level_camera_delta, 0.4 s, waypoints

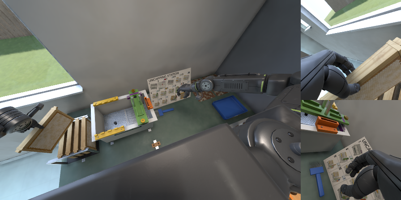R 218 566 398, 0 100 0, -81 0 58, 24, tips 13 21 104, 20 57 105, 5 57 105, -9 34 56, -18 33 50. L -555 492 158, 0 100 0, 97 0 -23, 21, tips 12 -24 104, 20 -57 105, 5 -58 105, -8 -35 47, -18 -35 42. Base. Head -19 57. Camera 862, 0 84 54, 100 0 0

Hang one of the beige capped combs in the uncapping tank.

R500500500500500500499t500500500i500500500m500500500r500500499l500500500 L557469525501555500485t502475490i498513496m499514495r500501501l500500500 B500500500 E500500
